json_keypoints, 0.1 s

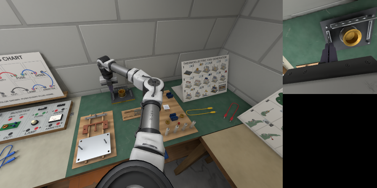R 858 118 78, 0 0 -100, 12 -99 0, 1. Base. Camera 252 -12 593, 72 -11 -69, -15 -99 0
{"arm": {"points": [858.2, 118.2, 197.7, 857.1, 128.3, 77.7, 859.7, 107.5, 77.7]}, "base": [0.0, 0.0, 0.000]}

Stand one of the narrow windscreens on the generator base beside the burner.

{"arm": {"points": [858.2, 118.2, 195.2, 857.2, 127.8, 75.2, 859.6, 108.0, 75.2]}}
